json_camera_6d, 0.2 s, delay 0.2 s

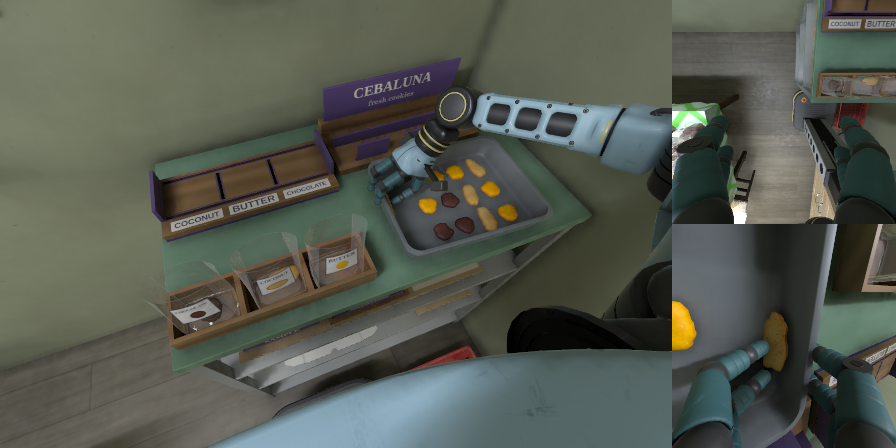R 104 -66 667, -48 58 66, -80 0 -60, 31, tips 18 -23 131, 19 24 131, -19 23 131, -19 -23 131. L -395 37 209, 0 54 84, 94 -29 18, 112, tips 19 66 131, 19 -66 131, -19 -66 131, -19 66 131. Base. Head -20 57. Camera 1417, 0 -54 -84
{"right": {"position": [0.104, -0.066, 0.667], "rotation": [0.348, 0.814, -0.464, -0.803, 0.004, -0.595], "gripper": 0.031, "thumb": [0.018, -0.023, 0.131], "index": [0.019, 0.024, 0.131], "middle": [-0.019, 0.023, 0.131], "ring": [-0.019, -0.023, 0.131]}, "left": {"position": [-0.395, 0.037, 0.209], "rotation": [-0.342, -0.791, 0.507, 0.940, -0.288, 0.183], "gripper": 0.112, "thumb": [0.019, 0.066, 0.131], "index": [0.019, -0.066, 0.131], "middle": [-0.019, -0.066, 0.131], "ring": [-0.019, 0.066, 0.131]}, "base": [0.000, 0.000, 0.000], "head": [-0.349, 1.001]}

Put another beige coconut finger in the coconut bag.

{"right": {"position": [0.104, -0.066, 0.667], "rotation": [0.349, 0.814, -0.464, -0.803, 0.005, -0.595], "gripper": 0.025, "thumb": [0.018, -0.019, 0.131], "index": [0.019, 0.022, 0.131], "middle": [-0.019, 0.017, 0.131], "ring": [-0.019, -0.019, 0.131]}, "left": {"position": [-0.394, 0.037, 0.208], "rotation": [-0.342, -0.792, 0.506, 0.940, -0.288, 0.184], "gripper": 0.112, "thumb": [0.019, 0.066, 0.131], "index": [0.019, -0.066, 0.131], "middle": [-0.019, -0.066, 0.131], "ring": [-0.019, 0.066, 0.131]}, "base": [0.000, 0.000, 0.000], "head": [-0.349, 1.001]}
